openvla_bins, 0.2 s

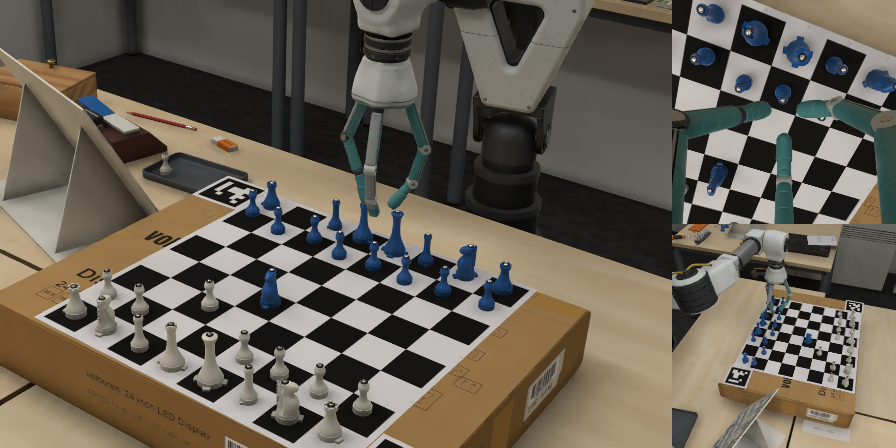R 56 -30 1384, -4 89 46, 70 35 -62, 27, tips 0 -20 200, 17 10 200, -17 10 200. Base. Camera 815, 4 -89 -46

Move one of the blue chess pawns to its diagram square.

127 130 129 128 128 128 41 128 128 128 128 128 128 128 128 128 128 128 128
